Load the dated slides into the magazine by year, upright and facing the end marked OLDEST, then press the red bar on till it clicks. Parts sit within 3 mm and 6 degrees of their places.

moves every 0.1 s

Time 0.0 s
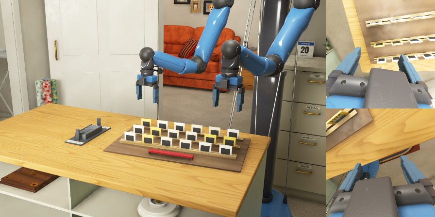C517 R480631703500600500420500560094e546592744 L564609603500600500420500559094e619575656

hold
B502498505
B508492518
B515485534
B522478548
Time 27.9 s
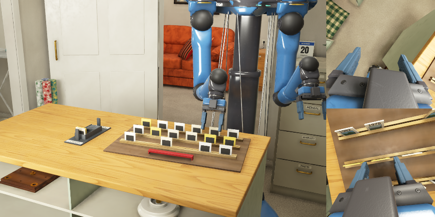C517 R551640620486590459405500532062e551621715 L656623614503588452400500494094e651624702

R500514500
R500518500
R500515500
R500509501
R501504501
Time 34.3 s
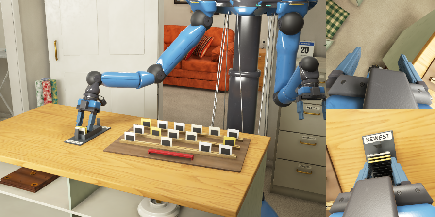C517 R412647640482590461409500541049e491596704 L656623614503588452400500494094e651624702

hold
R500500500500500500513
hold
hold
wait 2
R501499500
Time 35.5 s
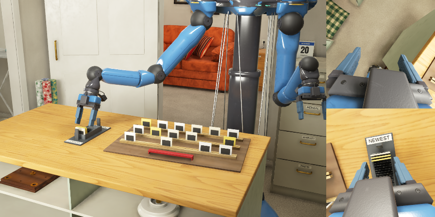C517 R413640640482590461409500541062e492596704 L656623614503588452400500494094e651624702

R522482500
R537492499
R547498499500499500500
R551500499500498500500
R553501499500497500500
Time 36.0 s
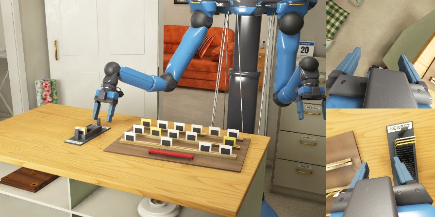C517 R435637640482590460408499539062e505608707 L656623614503588452400500494094e651624702

R553501499500497499500
R554501499500497499500
R554501499500497499500
R553501499500497499500
R553501499500497499500
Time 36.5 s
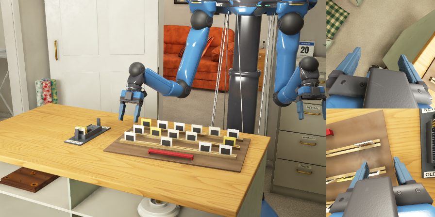C517 R461637640485590459406500535062e523618714 L656623614503588452400500494094e651624702

R553501499500497500500
R553502500
R548503500500499499500
R542503499500499499500
R530502499
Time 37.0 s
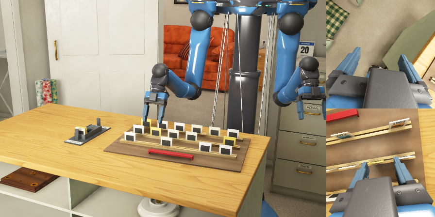C517 R490638640486590459405500532062e537622722 L656623614503588452400500494094e651624702

R518502500
R507502500
hold
R500500500
hold
hold
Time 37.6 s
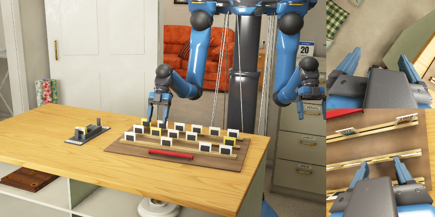C517 R493638640486590459405500532062e539623724 L656623614503588452400500494094e651624702

R500503500
R500508500
R500515500
R501518500
R501515500
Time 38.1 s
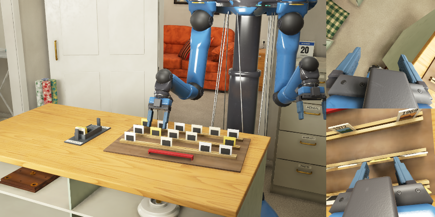C517 R493645640486590459405500532062e541623726 L656623614503588452400500494094e651624702

R500509500
R500504500
hold
R500500501
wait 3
R500500500500500500483
hold
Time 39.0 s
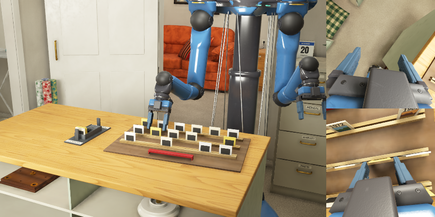C517 R493647640486590459405500532062e541623727 L656623614503588452400500494094e651624702

hold
hold
hold
hold
R500499500500500500495
R500498500
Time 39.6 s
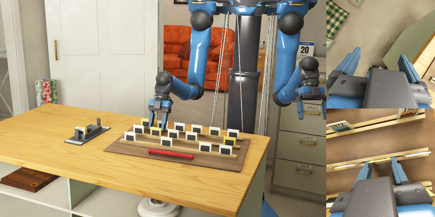C517 R493647640486590459405500532049e541623727 L656623614503588452400500494094e651624702

R500495500
R500489500
R499479500
R497468500
R487468500
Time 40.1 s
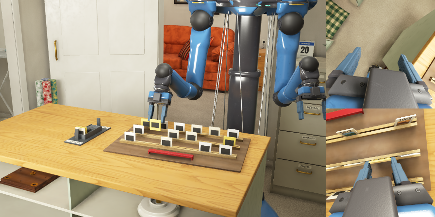C517 R492636640486590459405500532049e539623723 L656623614503588452400500494094e651624702

R471477501
R458487501500501499500
R451495501499502498500
R449499502499502497500
R448500502499503497500
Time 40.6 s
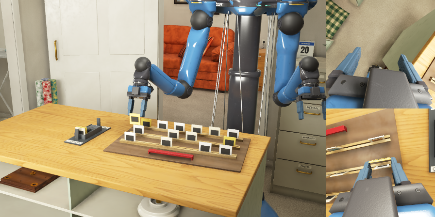C517 R470631640488590458406503533049e526618714 L656623614503588452400500494094e651624702

R448499502499503498500
R448499502498503498500
R448499501498503497500
R448500501499503497500
R448500502499503498500
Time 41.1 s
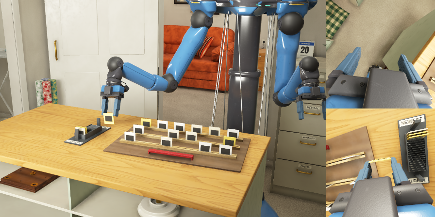C517 R439631641492590457408511539049e507609708 L656623614503588452400500494094e651624702

R448499502499502498500
R451499502499502499500
R455500501
R465502501
R478504501
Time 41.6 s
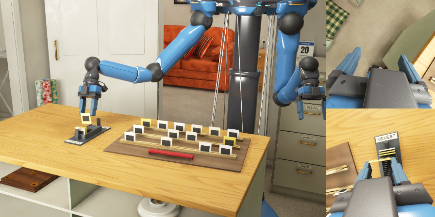C517 R415632642493589456409513540049e489595705 L656623614503588452400500494094e651624702

R490505500
hold
R500500500500500500500
hold
hold
hold
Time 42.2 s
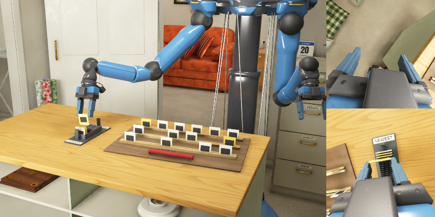C517 R413633641493589456409513540049e487593705 L656623614503588452400500494094e651624702

R499506500
R498512501
R497514502
R496515502
R496515502
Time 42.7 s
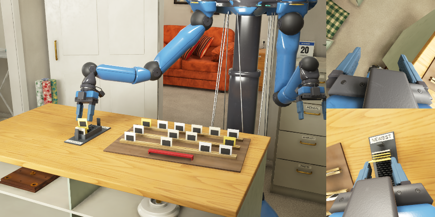C517 R412639642493589456409513540049e487592705 L656623614503588452400500494094e651624702

R497514502500501501500
R500512500502501505500
R503511499504500509500
R503511499504500509500
R502509499502500505500
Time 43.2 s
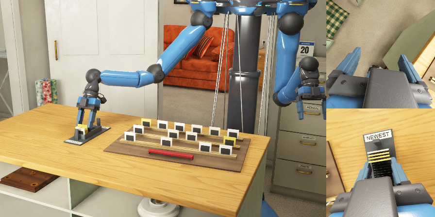C517 R412646642484590460409502541049e491597705 L656623614503588452400500494094e651624702

R501505499501500502500
hold
hold
hold
R500500500500500500513
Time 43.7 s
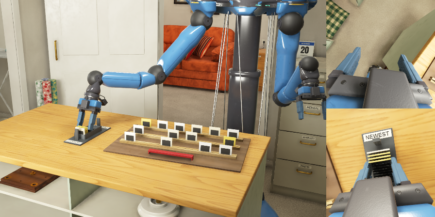C517 R412647642482590460409500541049e492598705 L656623614503588452400500494094e651624702

hold
hold
hold
R500498500
R500493501
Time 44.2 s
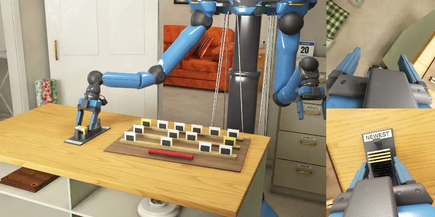C517 R412647642482590460409500541062e492598705 L656623614503588452400500494094e651624702

R501486500
R505479499
R510475496
R524483491
R539493486
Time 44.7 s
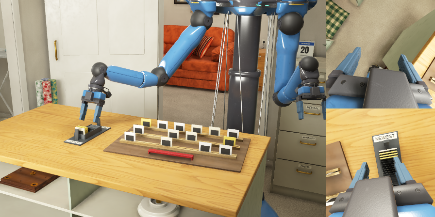C517 R418637640482590460409500541062e495600704 L656623614503588452400500494094e651624702

R548499484
R551500483500499500500
R552500482
R552501482500498499500
R552501482
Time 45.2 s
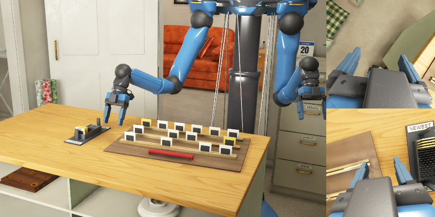C517 R448637630483590460408500540062e512610705 L656623614503588452400500494094e651624702

R552500482
R552500482500499500500
R552500482500498500500
R552500482500498499500
R551500482500498499500
